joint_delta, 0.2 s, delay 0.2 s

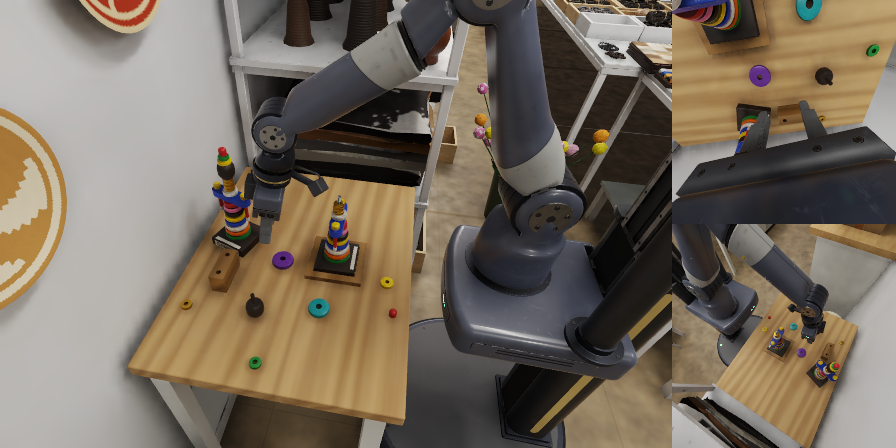R joints -7 34 90 1 46 -4, 533 61 151, 16 3 -99, -17 98 0, 44. Torso joints 471. Base. Camera 310 577 677, 12 -72 -68, -98 -19 2

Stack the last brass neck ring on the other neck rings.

R454639349491509552500 B500500500
